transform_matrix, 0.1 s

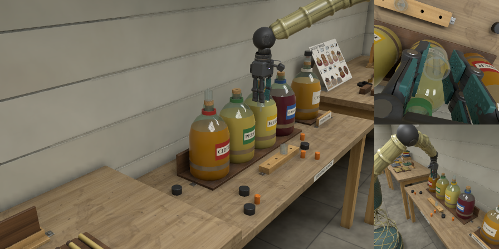R 733 -97 318, 0 1 -100, -8 100 1, 30. Base. Camera -131 1107 770, 69 -63 -36, -68 -73 -3
matrix: -0.996 -0.085 0.004 0.733 -0.085 0.996 0.007 -0.097 -0.004 0.007 -1.000 0.318; gripper: 0.030
base: 0.000 0.000 0.000

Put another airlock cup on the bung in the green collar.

matrix: -0.996 -0.085 0.005 0.761 -0.085 0.996 0.005 -0.094 -0.006 0.005 -1.000 0.368; gripper: 0.026
